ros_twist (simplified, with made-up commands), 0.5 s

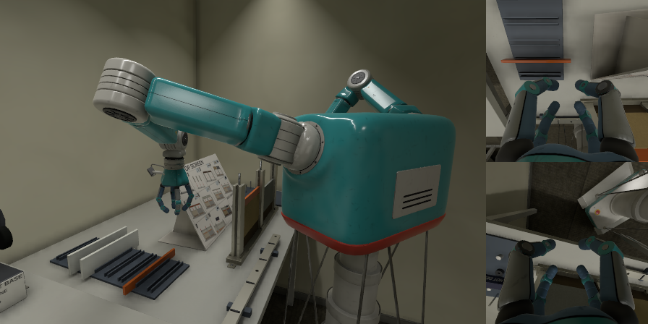R 381 -197 148, 0 0 -100, -16 99 0, 49, tips 0 -31 123, 32 0 123, 0 31 123, -31 0 123. L 349 417 176, -2 0 -100, 99 -14 -2, 38, tips 0 25 123, 25 0 123, 0 -26 123, -26 0 123. Base. Camera -404 637 477, 84 -51 -19, -51 -86 3

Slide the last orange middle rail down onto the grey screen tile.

right_twist: {linear: {x: 0.000, y: 0.000, z: 0.000}, angular: {x: 0.00, y: 0.00, z: 0.00}}
right_gripper: {position: 0.049}
right_thumb: {thumb_x: 0.000, thumb_y: 0.000, thumb_z: 0.000}
right_index: {index_x: 0.000, index_y: 0.000, index_z: 0.000}
right_middle: {middle_x: 0.000, middle_y: 0.000, middle_z: 0.000}
right_ring: {ring_x: 0.000, ring_y: 0.000, ring_z: 0.000}
left_twist: {linear: {x: -0.063, y: 0.123, z: -0.140}, angular: {x: -0.01, y: -0.01, z: 0.00}}
left_gripper: {position: 0.038}
left_thumb: {thumb_x: 0.000, thumb_y: 0.000, thumb_z: 0.000}
left_index: {index_x: 0.000, index_y: 0.000, index_z: 0.000}
left_middle: {middle_x: 0.000, middle_y: 0.000, middle_z: 0.000}
left_ring: {ring_x: 0.000, ring_y: 0.000, ring_z: 0.000}
cmd_vel: {linear: {x: 0.000, y: 0.000}, angular: {z: 0.000}}
